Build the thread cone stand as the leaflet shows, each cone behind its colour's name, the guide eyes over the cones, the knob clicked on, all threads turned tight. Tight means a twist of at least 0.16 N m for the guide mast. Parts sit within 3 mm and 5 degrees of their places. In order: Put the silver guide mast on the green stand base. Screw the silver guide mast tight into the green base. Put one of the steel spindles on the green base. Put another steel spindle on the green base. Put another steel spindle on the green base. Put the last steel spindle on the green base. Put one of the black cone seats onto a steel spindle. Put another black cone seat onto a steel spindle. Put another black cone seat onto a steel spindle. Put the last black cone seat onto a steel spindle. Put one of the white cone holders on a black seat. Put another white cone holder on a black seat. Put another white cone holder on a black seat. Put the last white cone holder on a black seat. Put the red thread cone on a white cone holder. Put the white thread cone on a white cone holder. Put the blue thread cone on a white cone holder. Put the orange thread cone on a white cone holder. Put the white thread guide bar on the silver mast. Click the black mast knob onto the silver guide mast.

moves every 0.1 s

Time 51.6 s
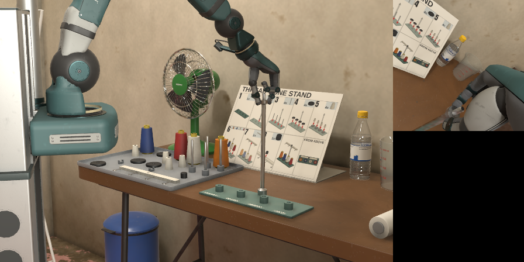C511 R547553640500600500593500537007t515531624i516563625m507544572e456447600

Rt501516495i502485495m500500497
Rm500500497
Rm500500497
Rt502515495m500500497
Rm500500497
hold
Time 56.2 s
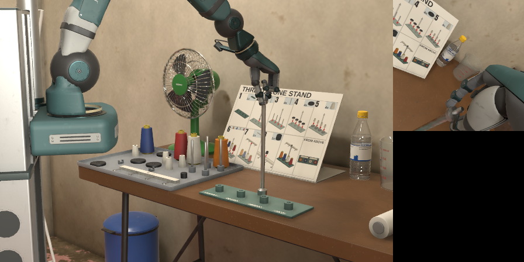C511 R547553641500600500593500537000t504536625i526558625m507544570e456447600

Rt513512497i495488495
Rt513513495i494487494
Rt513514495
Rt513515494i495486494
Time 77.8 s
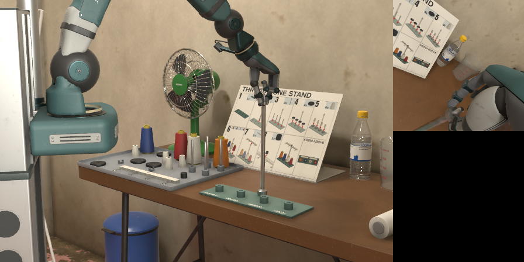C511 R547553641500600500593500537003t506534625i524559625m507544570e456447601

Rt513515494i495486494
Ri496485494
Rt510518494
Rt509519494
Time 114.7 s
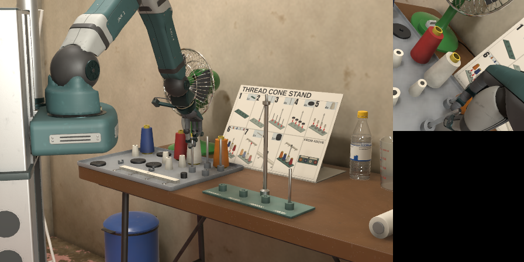C511 R497598712500600500551500586001t515535625i516558626m507544574e462471645

Rt500505500i500495500
Rt500502499i500497499
Rt500506497i501494497m500500499
Rt501510496i502490496m500500497
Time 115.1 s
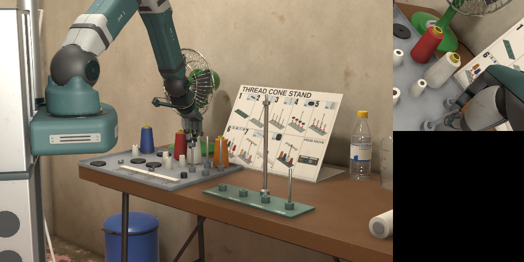C511 R497598712500600500551500586000t515536624i516556626m507544574e462471645

Rt501511496i502490496
R500497499m500500497
R500485499m500500497
R501472497500501500500m500500497
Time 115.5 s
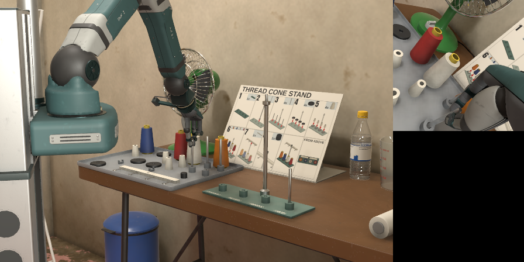C511 R497598712500600500551500586000t515537624i517555625m507544571e461470644

R506467483500503500500m500500497
R511471467500506500500
R515482455500508500500m500500497
R518490449500509500500
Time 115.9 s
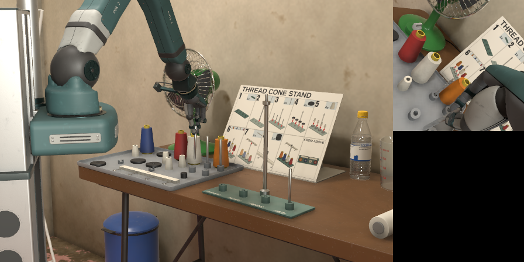C511 R500585700500600501557499582000t515538624i517555625m507544567e459460633

R519494447499510500500t502509497m500500497
R520494446499511500500
R520495445499512500500
R520495445500513500500m500501498
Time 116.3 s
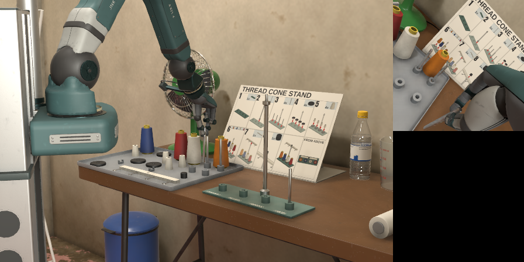C511 R508582679500600501569499572000t515537624i517555625m507544564e459454622

R521495445499513500500
R521495445499513500500
R521494444499514500500
R521494444499514500500
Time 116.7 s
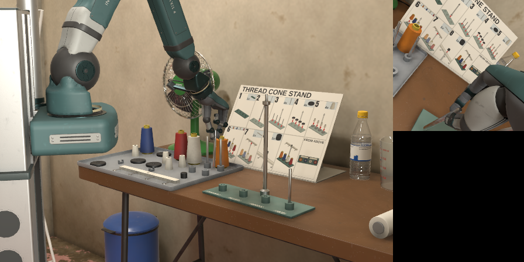C511 R514581660500600501580500560000t515537624i517555625m507545562e459451612

R524494445499515500500
R528495447499515500500
R534494451499515500500
R540494457499513500500
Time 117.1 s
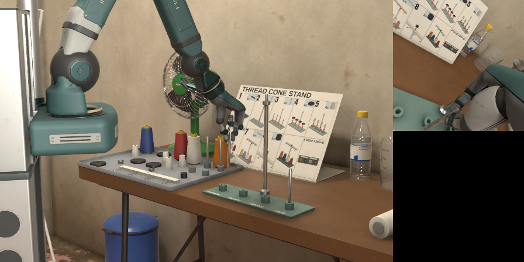C511 R526578637500600501592500540000t515537624i517555625m507545562e460449604

R547497467499511499500
R550502477500509499500
R544514485500506500500
R533527490499504500500
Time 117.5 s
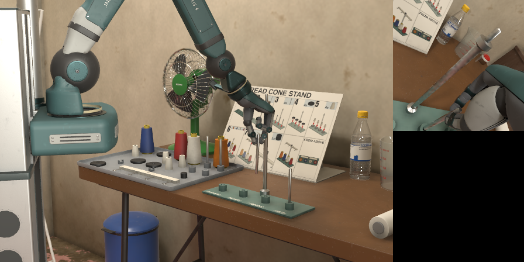C511 R542578628500600501596500528000t515537624i517555625m507545562e470453602

R519532494
R508530497
R502518499
R500507499500500499500
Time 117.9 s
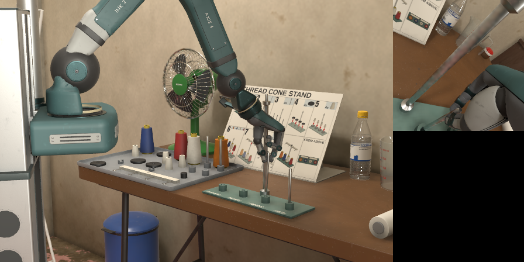C511 R549590626499600500597501526000t515537624i517555625m507545562e480461604

hold
hold
hold
hold
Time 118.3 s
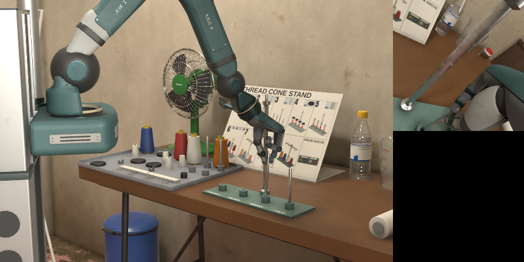C511 R549591626500600500597500526000t515537624i517555625m507545562e481461604

R500502500
R500504500
R500506500
R499506500
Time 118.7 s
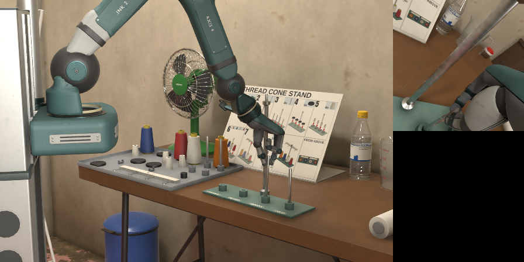C511 R549592626500600500597500526000t515537624i517555625m507545562e482462604

R499505500
R500504500
hold
hold
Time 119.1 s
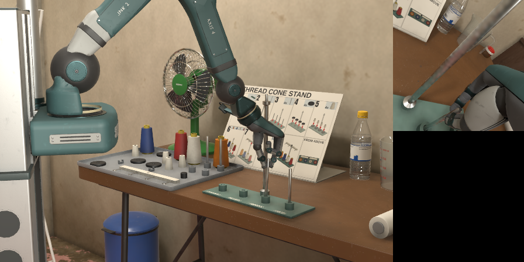C511 R549594626500600500597500526000t515537624i517555625m507545562e483463604

hold
R498503500t503510497
R497507500
R497509499
R498508499
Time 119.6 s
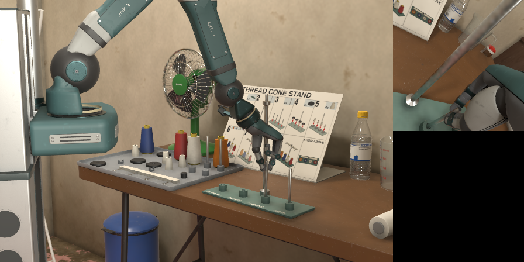C511 R548596626500600500597500526000t516537624i517555625m507545562e484464605

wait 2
R500500500
hold
Rt501507498i501493498
Rt500503499i500498499
Rt500499500i500501500
Rt500497500i500503500
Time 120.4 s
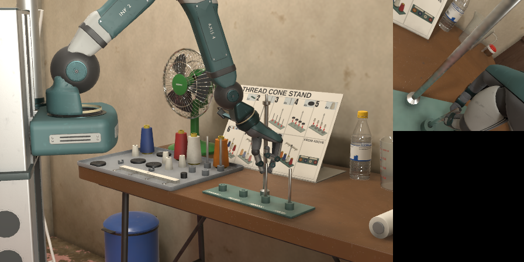C511 R548597626500600500597500526000t516536624i516556625m507545562e485465605

Rt500495500i499505500
Rt500493500i499507500m500499505
Rt499495500m500499504
Rm500499508
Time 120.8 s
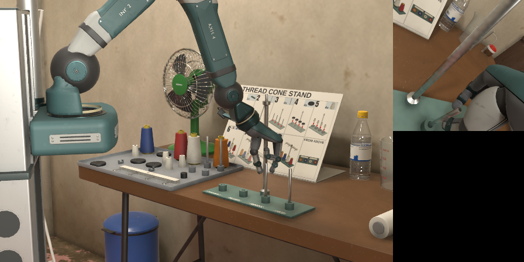C511 R548597626500600500597500526009t516530624i516564625m507544566e485465605

R500498500m499500505
R498486501
R494473501500499500500m500500502
R481466504500498500500m500500502
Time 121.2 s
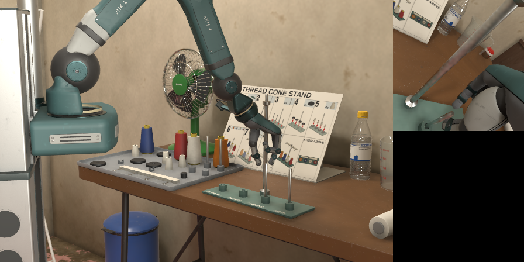C511 R546590626500600500596500527010t515529624i516564625m506544571e481461604

R467470508500496500500m500500502
R458481515501494500500m500500502
R456493523501493501500m500500502
R464499535502492501500
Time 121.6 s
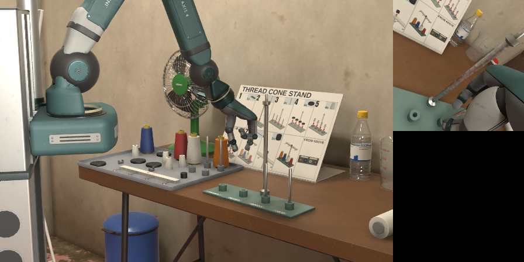C511 R529583633500600501594499535010t515529624i516564625m506543574e467452604

R474500546503491501500
R484500553504492502500
R491500557505494502500
R495501558505495502500
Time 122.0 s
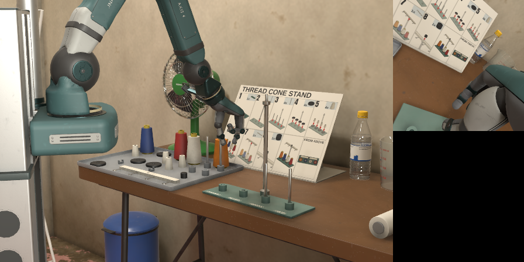C511 R523583654498600507589499545010t515529624i516564625m506543574e465453611

R496501558505495502500
R496500558505496502500
R496500558505496503500
R497500558505497503500
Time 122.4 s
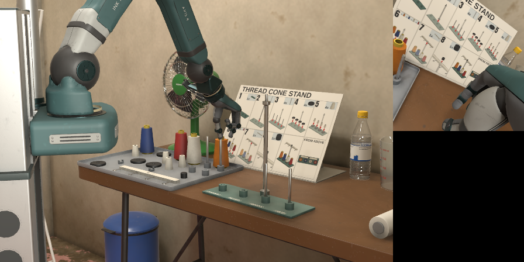C511 R522583677493599512587499550010t515529624i516564625m506543574e466457621

R497500557505497503500
R497500557505498503500
R497500556505498503500
R497500556505498503500
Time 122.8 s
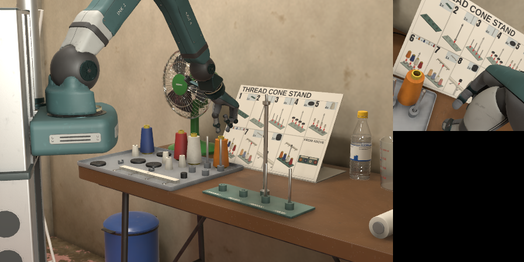C511 R521583700489598518585500553010t515529624i516564625m506543574e467463631

R497501553504499503500
R497508539504499502500
R498514524
R499511511
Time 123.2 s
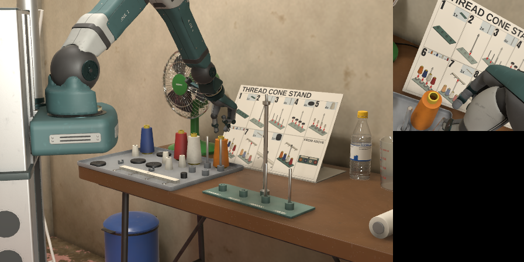C511 R521586714486597521584500554010t515529624i516564625m506543574e469470639

hold
hold
hold
R500512500
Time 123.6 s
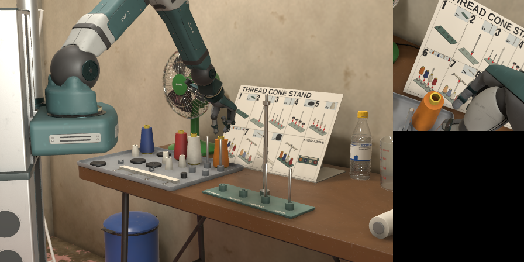C511 R521587715486597522584500554010t515529624i516564625m506543574e469471640

R500524500
R500528500
R500524500
R500514499
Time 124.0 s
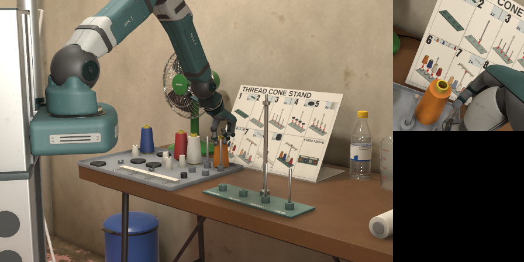C511 R520597715486597522584500554010t515529624i516564625m506543574e472477644

R500505499
hold
hold
Rt500504500i500495500
hold
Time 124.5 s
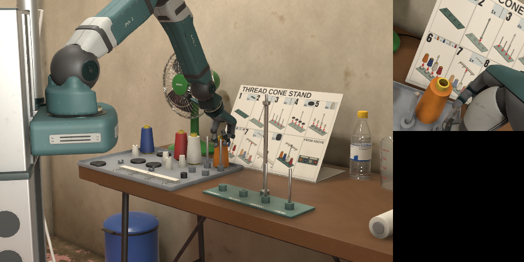C511 R520599715486597522584500554010t515529624i516564625m506543574e472478644

Rt500504500i500495500
Rt500504500i501495500
Ri501495500
Rt500504500i501495500
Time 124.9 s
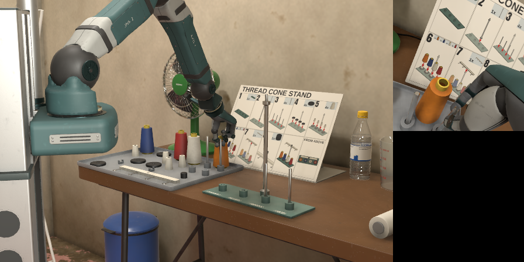C511 R520599715486597522584500554000t516535624i516557626m506544574e472478644

Rt499504500i500494500
Rt500502499i500497499
Rt501505498i501493497m500500498
Rt501510496i502490495m500500497
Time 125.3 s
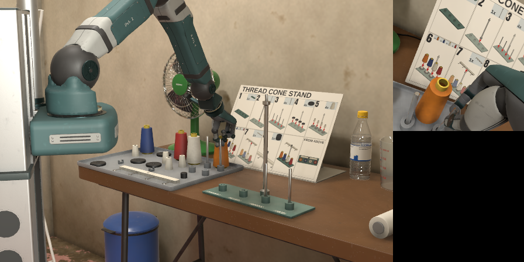C511 R520598715486597522584500554000t515535624i516555626m506544574e472478644

R500497500m500500497
R500485500t501511497m500500497
R499472497500501500500t501510497m500500497
R496467482500502500500m500500497
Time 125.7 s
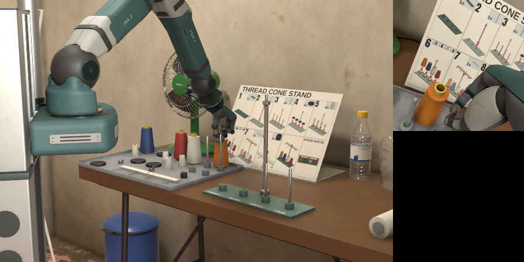C511 R520595715486597522584500554000t515536624i516554625m506544570e471474642

R493471465500503500500m500500497
R490480453500504500500
R489489447500505501500m500500497
R488493445499506501500
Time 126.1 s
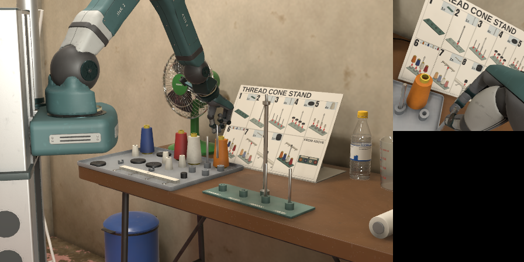C511 R517584697488596523588499548000t515537624i516554625m506544566e466462631

R489493445499507501500m500500497
R491493444500507500500
R494493443500508500500
R501493443499510500500m500501499
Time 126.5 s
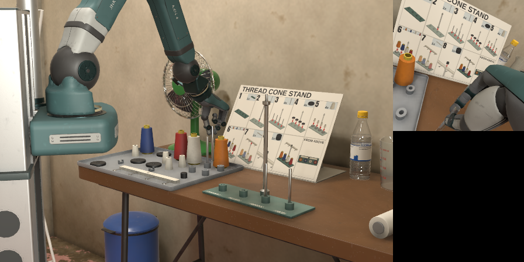C511 R513581677490596525591499540000t515537624i516554625m506544564e461454619

R508493444499512501500
R519493447499513501500
R529493451499514500500
R538495456499514500500
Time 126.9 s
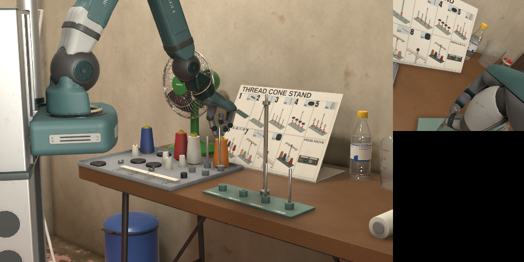C511 R517578656494596526597500524000t515537624i516554625m507545563e460450609

R541500461500513500500
R536514468500511500500
R527527476500508500500
R517532485
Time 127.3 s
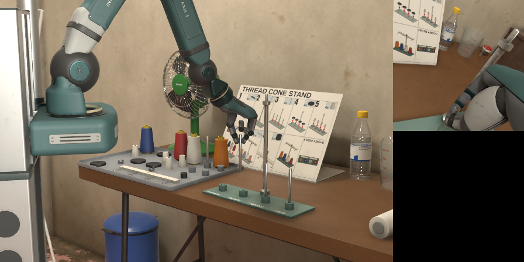C511 R532583642498596526600501506000t515537624i516554625m507545563e469454607

R508530492
R502519496
hold
R500500498500500500500
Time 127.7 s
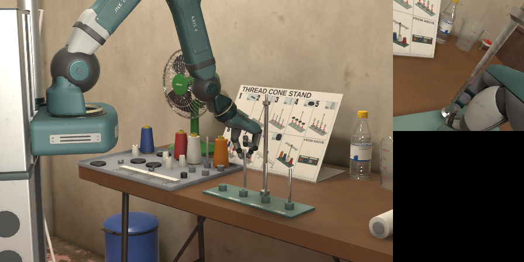C511 R534591640498597526600500505000t515537624i516554625m507545563e476459609

hold
hold
hold
R499501500
R498503500
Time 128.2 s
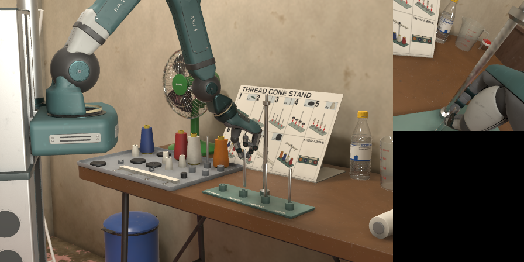C511 R534591639498597526600500505000t515537624i516554625m507545563e476459609

R497504500
R498505500
R499505500
R500505500
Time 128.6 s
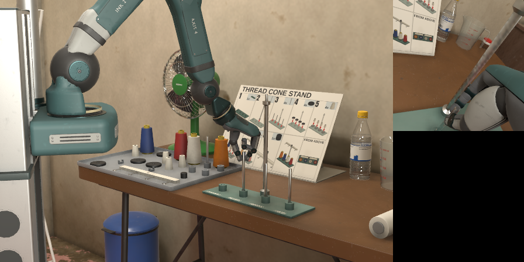C511 R533593639498597526600500505000t515537624i516554625m507545563e478460610

R500504500
hold
hold
hold
R500504500
